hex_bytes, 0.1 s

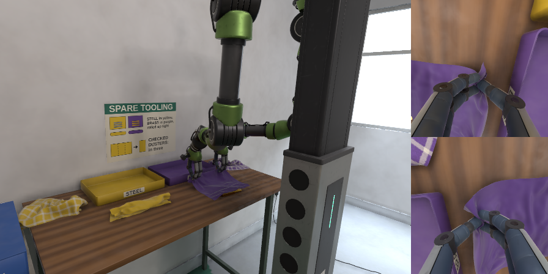R 95 446 1276, 0 100 0, 67 0 -75, 0, tips 0 -5 146, 12 6 147, -12 7 147. L -43 446 1152, 0 100 0, -67 0 75, 0, tips 0 5 146, 12 -8 147, -12 -7 147. Base. Camera 1344, 1 21 98, 100 -4 0

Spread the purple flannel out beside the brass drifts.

8017E97D1800800800FF48008008008008008008008008008008187D1800800800FF6800800800800800800800800800800800800
